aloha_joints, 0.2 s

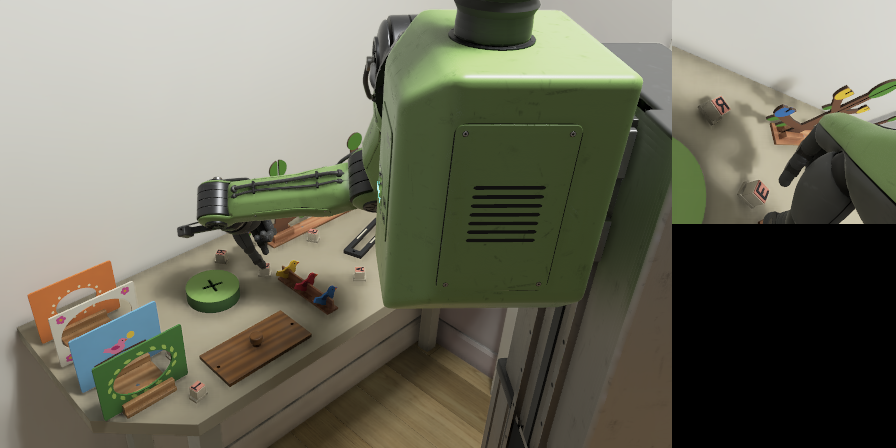R joints -2 40 77 -95 82, 294 -553 57, -36 -1 -93, -8 -100 4, 16, tips 15 25 124, 15 69 126, 6 43 74, -10 40 66. Torso joints 822. Base. Camera 194 521 818, -4 -84 -54, -100 3 2
[-0.033, 0.691, 1.339, -1.651, 1.429, 0.17, 0.015, 0.025, 0.124, 0.015, 0.069, 0.126, 0.006, 0.043, 0.074, -0.010, 0.040, 0.066, 0.822, 0.000, 0.000, 0.000]

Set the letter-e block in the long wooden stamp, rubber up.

[-0.016, 0.688, 1.301, -1.628, 1.415, 0.17, 0.015, 0.025, 0.124, 0.015, 0.069, 0.126, 0.006, 0.043, 0.074, -0.010, 0.040, 0.067, 0.822, 0.000, 0.000, -0.001]
